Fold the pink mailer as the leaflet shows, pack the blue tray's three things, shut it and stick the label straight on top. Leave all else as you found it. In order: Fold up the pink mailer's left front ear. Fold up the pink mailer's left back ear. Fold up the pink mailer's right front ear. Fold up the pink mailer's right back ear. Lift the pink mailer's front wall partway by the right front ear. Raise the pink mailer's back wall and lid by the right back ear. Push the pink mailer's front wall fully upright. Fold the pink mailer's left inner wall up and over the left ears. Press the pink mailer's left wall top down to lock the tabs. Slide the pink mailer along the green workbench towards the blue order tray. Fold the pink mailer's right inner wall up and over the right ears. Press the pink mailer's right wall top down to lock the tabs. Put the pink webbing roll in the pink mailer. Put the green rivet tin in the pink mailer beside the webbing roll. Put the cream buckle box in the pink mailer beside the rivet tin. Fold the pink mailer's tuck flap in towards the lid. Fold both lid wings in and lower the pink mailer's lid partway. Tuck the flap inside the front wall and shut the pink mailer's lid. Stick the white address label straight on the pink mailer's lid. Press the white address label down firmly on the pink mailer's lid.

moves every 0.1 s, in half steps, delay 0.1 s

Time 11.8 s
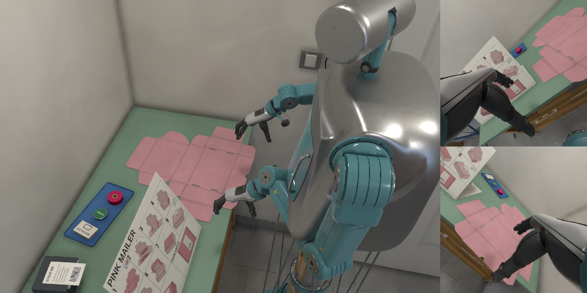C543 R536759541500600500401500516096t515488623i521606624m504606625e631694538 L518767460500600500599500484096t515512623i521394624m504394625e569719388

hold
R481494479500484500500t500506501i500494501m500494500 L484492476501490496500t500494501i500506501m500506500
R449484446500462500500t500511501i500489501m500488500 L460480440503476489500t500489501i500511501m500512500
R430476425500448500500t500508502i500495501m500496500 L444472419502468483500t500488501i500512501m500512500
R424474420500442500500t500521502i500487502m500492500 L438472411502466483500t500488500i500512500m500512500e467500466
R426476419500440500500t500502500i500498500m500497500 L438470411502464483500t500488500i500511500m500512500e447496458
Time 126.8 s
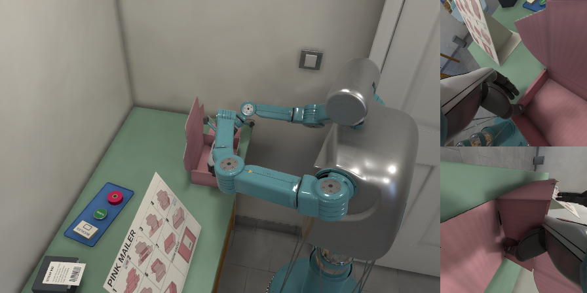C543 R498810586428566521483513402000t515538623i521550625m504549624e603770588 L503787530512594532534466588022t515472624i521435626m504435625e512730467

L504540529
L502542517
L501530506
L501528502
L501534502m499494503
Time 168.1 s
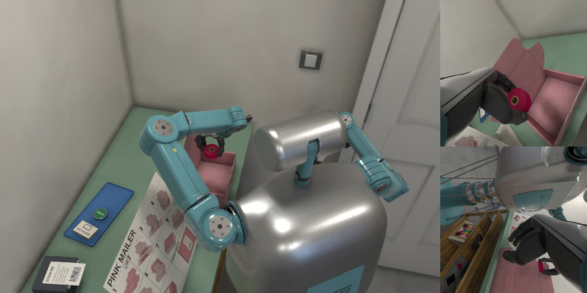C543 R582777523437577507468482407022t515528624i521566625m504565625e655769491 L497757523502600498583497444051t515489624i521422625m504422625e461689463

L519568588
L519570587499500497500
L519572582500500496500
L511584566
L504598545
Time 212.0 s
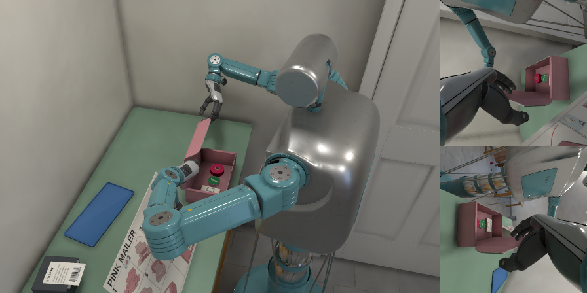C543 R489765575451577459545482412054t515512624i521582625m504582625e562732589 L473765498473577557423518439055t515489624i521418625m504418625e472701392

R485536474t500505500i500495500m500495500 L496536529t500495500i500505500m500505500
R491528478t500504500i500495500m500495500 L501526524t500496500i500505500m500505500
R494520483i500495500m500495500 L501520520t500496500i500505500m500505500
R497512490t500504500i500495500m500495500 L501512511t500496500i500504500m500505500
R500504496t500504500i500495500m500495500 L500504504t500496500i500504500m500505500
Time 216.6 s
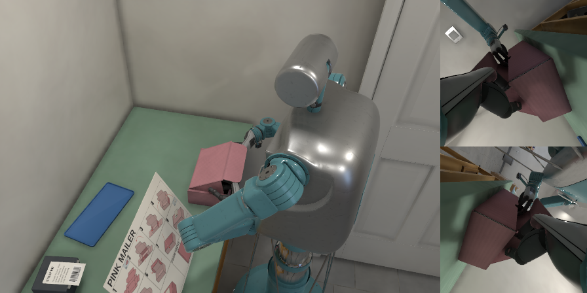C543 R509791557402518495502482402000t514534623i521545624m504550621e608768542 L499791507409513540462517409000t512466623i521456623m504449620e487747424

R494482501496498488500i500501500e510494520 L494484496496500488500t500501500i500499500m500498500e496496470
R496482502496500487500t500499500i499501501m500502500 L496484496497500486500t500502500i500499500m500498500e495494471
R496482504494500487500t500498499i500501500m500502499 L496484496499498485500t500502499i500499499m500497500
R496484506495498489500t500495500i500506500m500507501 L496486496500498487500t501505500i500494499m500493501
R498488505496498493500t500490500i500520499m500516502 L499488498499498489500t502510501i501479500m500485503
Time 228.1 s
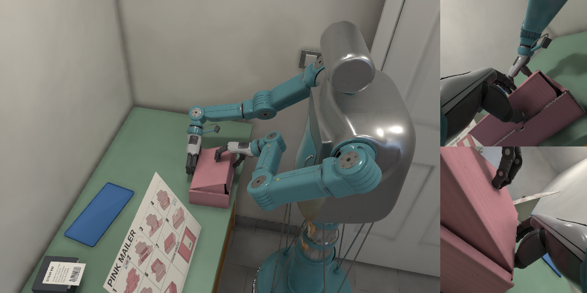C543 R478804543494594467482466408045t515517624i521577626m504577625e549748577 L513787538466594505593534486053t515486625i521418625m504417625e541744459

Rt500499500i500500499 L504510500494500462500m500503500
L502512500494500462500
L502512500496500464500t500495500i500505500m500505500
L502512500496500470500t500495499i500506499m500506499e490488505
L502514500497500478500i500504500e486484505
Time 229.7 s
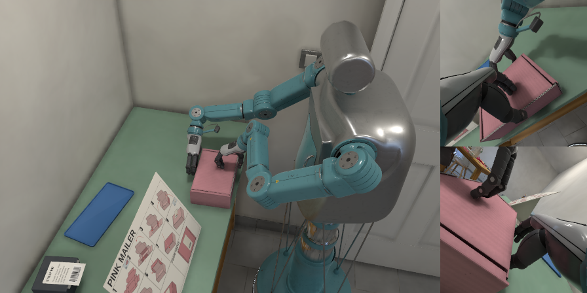C543 R478804543494594467482466408047t515515624i521580626m504574624e549747576 L516792537507600499599493485051t515486625i521419625m504420625e540742460

Rt500476499i495521498m502474458 Li500499500m501500500
Rt500483497i496514496m502487465 Lm500501500
Rm501496483
Rm500498493 Li500499500
Rm500500496
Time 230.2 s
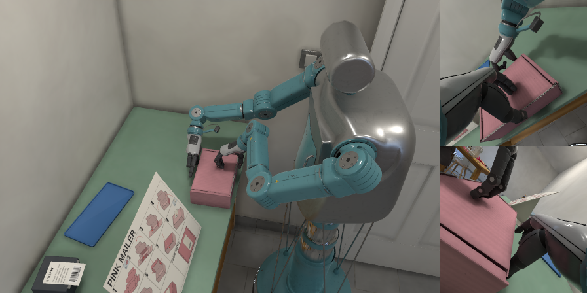C543 R478804543494594467482466408069t515489623i515602625m506544578e549747576 L516792537507600499599493485051t515486625i521419626m504420625e540742460

Rm500500497
R494490502t500509501i500497500 L498484498500504500500t500495500i500504500m500505500
R480462507t501515501i500491500 L496442492502512502500i500505500e471476480
R470438510t500517501i500491500 L491410480504526502500t500495500i500505500m500505500e446450459
R477424511t500514501i500494499 L484408465504542504500t500496500i500506500m500504500e442446433
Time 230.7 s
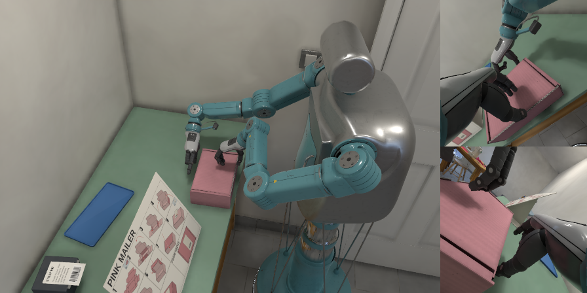C543 R475797544494594467482466408051t515502624i515592626m506543574e547745578 L515782535506600500597495475042t515482625i521424626m504425625e534737455

R489420511t500514500i500492499 L482416457504554506500t501493499i500505499e451452415
R493418510t500513500i500490500 L481418453504560506500t500499500i500502500m500501500
R494432508t500511500i500489500 L481420453504562506500t500495499i500505499m500502499
R496464506t500509500i500488500 L479420453506560506500t500501500i500500501m500501500
Rt500508500i500488500 L479420453506560504500i500499500e487460417
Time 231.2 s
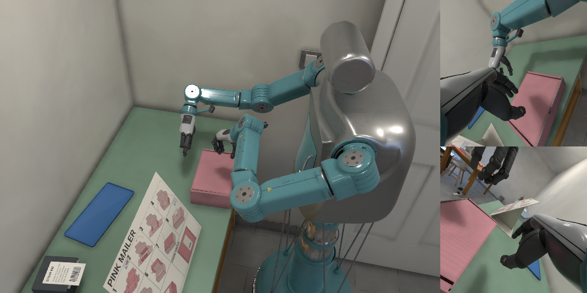C543 R472780547494594467482466408028t515519624i515579626m506543574e546743581 L511762525501600502575501433032t515477624i521430625m504428625e525727437

R500500500t500499500i500497500 L479420453506560504500i500498500
Rt501513497i501486497m500500498 L479422453506562506500
Rt500502500i500496500m500501500 L477422453506562506500
Ri500498500m500500501 L482432459506550506500
Rt501511497i502488497m500500499 L489460479504528504500
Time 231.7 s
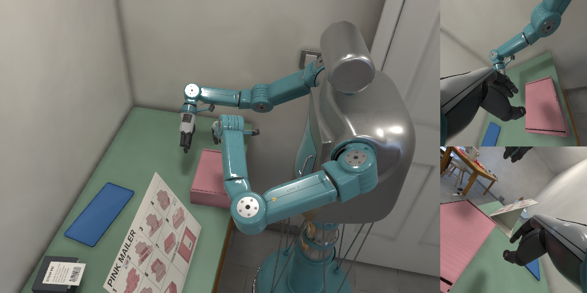C543 R472779547494594467482466408014t515527624i516567625m506544574e546743582 L505740511498600509525509404035t515478624i521428625m504428625e524713415

R500500500t500499500i499500500m500500501
Rt500498501i499503501
Rm500500501
hold
R500500500500502498500
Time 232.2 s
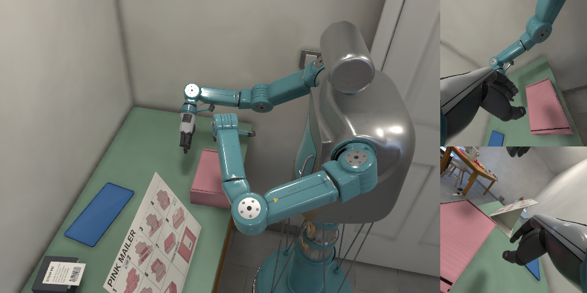C543 R472779547494594467482466408013t515527624i515567625m506544575e546743582 L505739511498600509521509403035t515478624i521428625m504428625e524712415

R500500502500504496500
R500498504500508492500
R502496506497512486500
R502496506497516482500
R500496508497520480500
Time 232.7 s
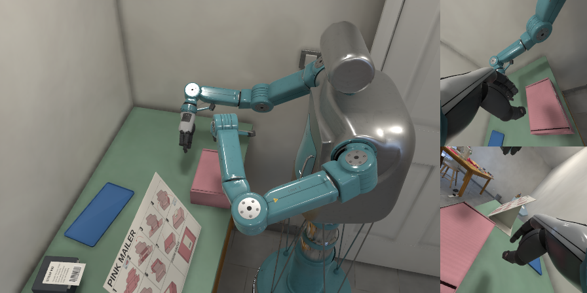C543 R473779548499594466473467410014t515526625i515567625m506544575e547743582 L505739511498600509521509403035t515478624i521428625m504428625e524712415

R501494510497524476500
R503494510494528472500
R501492510494530468500
R499490512492534464500
R497486512492538462500
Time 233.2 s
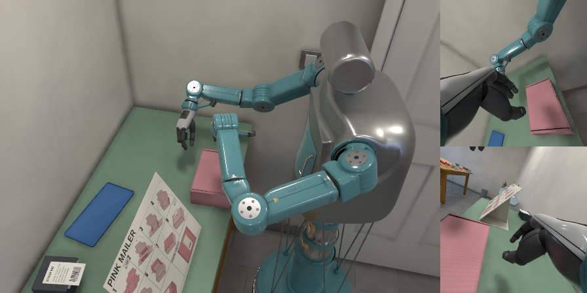C543 R474777550514591461444474421014t515526625i515567625m506544575e548744583 L505739511498600509521509403035t515478624i521428625m504428625e524712415

R497486514490542460500
R497486514488544461500
R495486516486546459500e513502515
R493482516486550457500
R489480519484552455500
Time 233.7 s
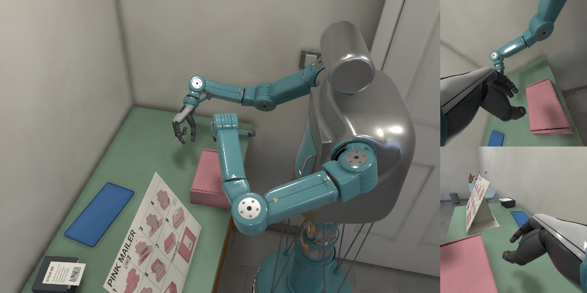C543 R473772554527576441410499457014t515526625i515567625m506544575e551745587 L505739511498600509521509403035t515478624i521428625m504428625e524712415

R487480519480554455500
R485480521478556455500e513502513
R483478525476556455500e513502515
R481478527474556457500e511502513
R482478529474558457500e513504513
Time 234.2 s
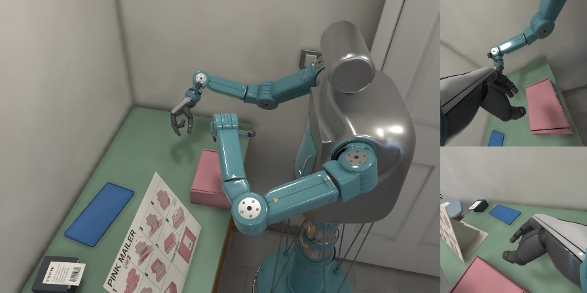C543 R469766558519554418405531498014t515526625i515567625m506544575e553745589 L505739511498600509521509403035t515478624i521428625m504428625e524712415

R480478531472560459500e515502513
R480478533470558462500e513502511
R482478535470558462500e511502511
R482480537468556464500e513504511
R482480539468556468500e513502511
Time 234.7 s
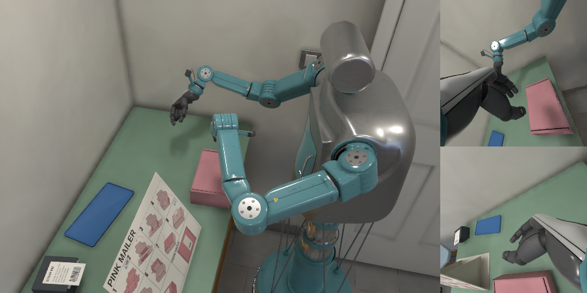C543 R462759566486528405432567530014t515526625i515567625m506544575e556746593 L505739511498600509521509403035t515478624i521428625m504428625e524712415

R484482539468554470500e511502509
R486482539466552472500e511500509
R490484539467548474500e511500509
R492484538469546478500e511500509
R492486534471544480500e508502508
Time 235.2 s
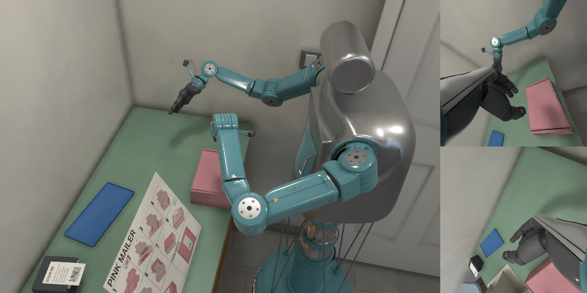C543 R457753577447510416469590530014t515526625i515567625m506544575e559746595 L505739511498600509521509403035t515478624i521428625m504428625e524712415

R494486532471540482500e506500508
R496488532473536483500e506500508
R498490530475532485500e506500508
R499492524477528487500e506500506
R499492520481526491500e506500504
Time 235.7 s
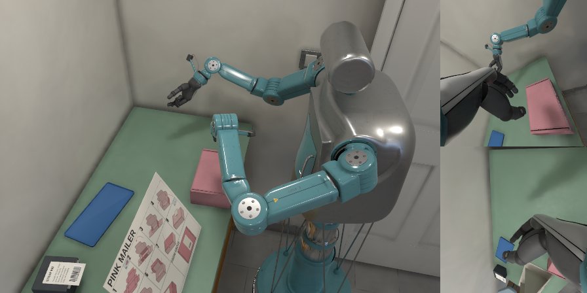C543 R454750587422502437492599513014t515526625i515567625m506544575e561746598 L505739511498600509521509403035t515478624i521428625m504428625e524712415

R499494518484522493500e506500504
R501494516486516493500e504500504
R501496512490512495500e502500504
R500496508494508498500
R500498504496504498500
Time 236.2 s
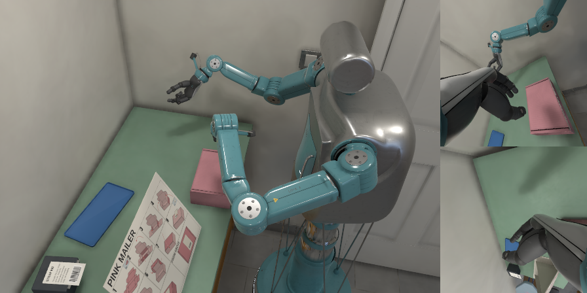C543 R454748591413500451500600501014t515526625i515567625m506544575e563746599 L505739511498600509521509403035t515478624i521428625m504428625e524712415

hold
R498500500500500500500
hold
R500500498
B500500501
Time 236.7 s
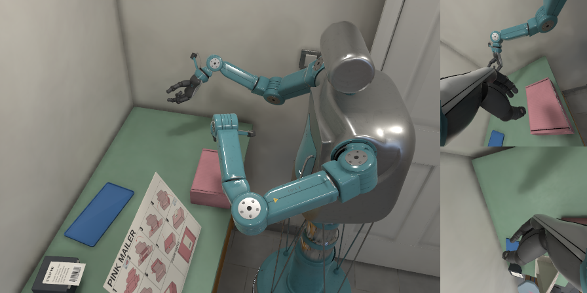C543 R454748592413500451500600500014t515526625i515567625m506544575e563746599 L505739511498600509521509403035t515478624i521428625m504428625e524712415

B503500508
B506501519
B510502530
B513503541
B516504551
